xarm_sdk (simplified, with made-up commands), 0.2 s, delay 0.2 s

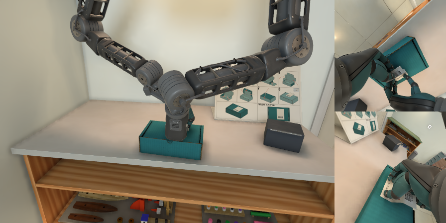R 69 -25 80, -7 2 -100, 5 100 2, 34, tips 16 22 124, 21 69 125, 4 71 125, -13 73 121. L 143 -32 104, -94 5 -34, -34 2 94, 0, tips 15 -39 124, 24 -52 125, 6 -51 125, -10 -43 56. Base. Camera 738 14 387, -92 -12 -36, -14 99 2
right.set_servo_cartesian([69.3, -25.0, 79.9, 178.8, -3.9, 177.0])
right.set_gripper_position(299)
right.move_thumb(15.7, 21.6, 123.9)
right.move_index(21.2, 69.4, 124.6)
right.move_middle(3.9, 71.4, 124.8)
right.move_ring(-12.6, 72.7, 121.2)
left.set_servo_cartesian([143.4, -32.2, 104.5, 110.0, -0.3, -93.4])
left.set_gripper_position(0)
left.move_thumb(14.8, -39.3, 124.3)
left.move_index(23.8, -52.1, 125.3)
left.move_middle(6.2, -51.0, 125.4)
left.move_ring(-9.9, -43.3, 56.0)
base.move(0.0, 0.0, 0.0)

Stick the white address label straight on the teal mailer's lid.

right.set_servo_cartesian([69.4, -25.8, 74.0, 178.6, -3.9, 176.9])
right.set_gripper_position(286)
right.move_thumb(14.8, 22.7, 124.0)
right.move_index(21.2, 69.7, 124.6)
right.move_middle(3.8, 70.6, 125.0)
right.move_ring(-12.9, 73.0, 121.4)
left.set_servo_cartesian([146.8, -31.9, 109.4, 110.0, -0.2, -93.4])
left.set_gripper_position(155)
left.move_thumb(14.7, -32.3, 124.2)
left.move_index(23.5, -63.5, 125.3)
left.move_middle(6.3, -65.1, 125.1)
left.move_ring(-9.9, -42.3, 60.9)
base.move(0.0, -0.1, 0.0)
